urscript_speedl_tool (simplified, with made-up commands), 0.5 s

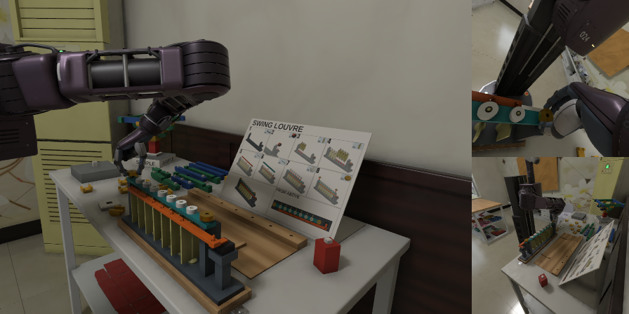R -266 213 709, -1 100 0, -97 -1 -23, 19, tips 12 22 104, 20 54 105, 5 52 106, -8 36 47, -18 35 43. Base. Camera 1143, 1 23 97, 100 -2 0

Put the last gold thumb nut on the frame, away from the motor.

speedl(in_tool([0.002, -0.004, 0.002, 0.02, 0.00, 0.54]), a=5)
rq_move(244)
set_thumb([0.003, 0.007, -0.004])
set_index([0.000, -0.002, 0.000])
set_middle([-0.001, -0.002, 0.000])
set_ring([0.000, 0.000, 0.000])
set_little([0.000, 0.000, 0.000])
set_base([0.000, 0.000, 0.000])
